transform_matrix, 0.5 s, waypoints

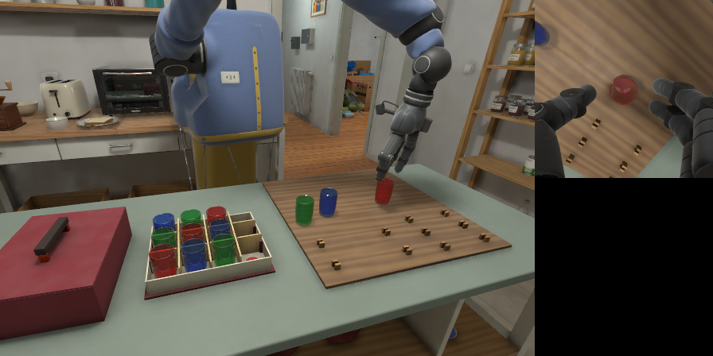R 703 207 114, -16 -7 -98, -39 92 0, 68, tips 0 -46 176, 15 45 178, -15 44 178. Base. Camera 1199 -388 404, -82 39 -42, 42 91 1
matrix: -0.905 -0.395 -0.161 0.703 -0.388 0.919 -0.070 0.207 0.175 -0.001 -0.984 0.114; gripper: 0.068; thumb: 0.000 -0.046 0.176; index: 0.015 0.045 0.178; middle: -0.015 0.044 0.178
base: 0.000 0.000 0.000

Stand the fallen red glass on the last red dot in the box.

matrix: -0.806 -0.592 0.007 0.703 -0.592 0.806 -0.004 0.206 -0.003 -0.008 -1.000 0.108; thumb: 0.000 -0.047 0.176; middle: -0.015 0.045 0.178
